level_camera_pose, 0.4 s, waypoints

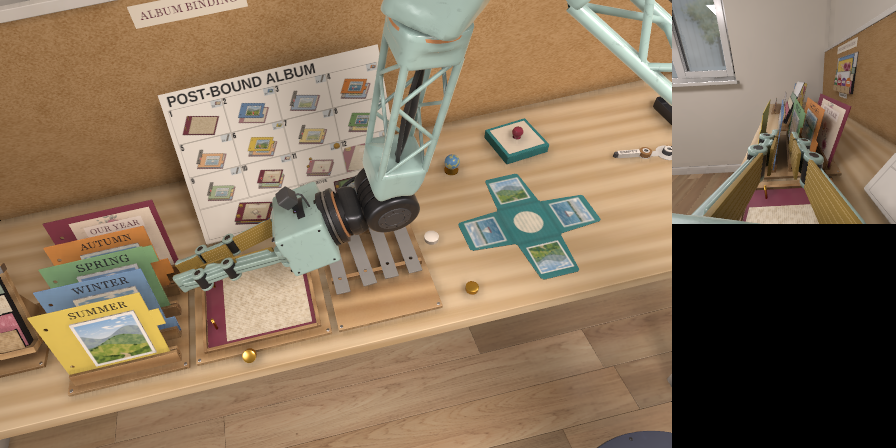R -306 655 478, -95 23 -19, -15 18 97, 22. Base. Camera 778, -8 76 65, 99 11 0
R424664369405523481485518597022 B500500500

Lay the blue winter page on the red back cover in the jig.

R408666365404517477480522596022
